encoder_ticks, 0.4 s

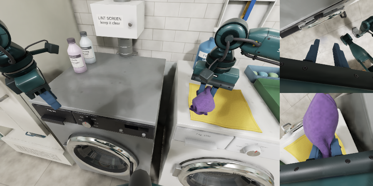R joints 99 50 -89 106 -82 96 -93, 441 -215 969, 0 0 -100, 50 87 0, 19. L joints 131 65 -121 119 -73 78 0, 402 262 995, 12 -13 -98, -76 -65 -1, 34. Torso joints 338. Base. Head 0 41. Camera 114 0 1275, 76 0 -65, 0 -100 0
3170,2616,1033,3259,1110,3136,988,19,3538,2790,674,3403,1218,2941,2047,34,338,0,0,2048,2049,2510

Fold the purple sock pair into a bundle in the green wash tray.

3170,2617,1033,3259,1110,3136,991,9,3537,2789,674,3403,1218,2941,2047,34,338,6,-21,2033,2049,2510
